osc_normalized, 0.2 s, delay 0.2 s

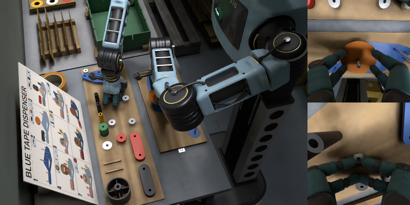R 462 -111 4, 0 0 -100, -50 -87 0, 8, tips 19 -12 108, 19 12 108, -19 6 109, -19 -6 109. L 305 -41 80, 0 0 -100, 0 -100 0, 51, tips 19 33 131, 19 -34 131, -19 -33 131, -19 33 131. Base. Camera 525 728 1063, -15 -59 -79, -97 26 -1

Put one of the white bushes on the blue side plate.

[0.000, 0.000, 0.000, 0.000, 0.000, 0.000, 1.00, 0.000, 0.000, 0.000, 0.000, 0.000, 0.000, 0.000, 0.000, 0.000, 0.000, 0.000, 0.000, -0.001, 0.003, -0.096, 0.000, 0.000, 0.000, 0.36, 0.000, 0.000, 0.000, 0.000, 0.000, 0.000, 0.000, 0.000, 0.000, 0.000, 0.000, 0.000, 0.000, 0.000, 0.000]
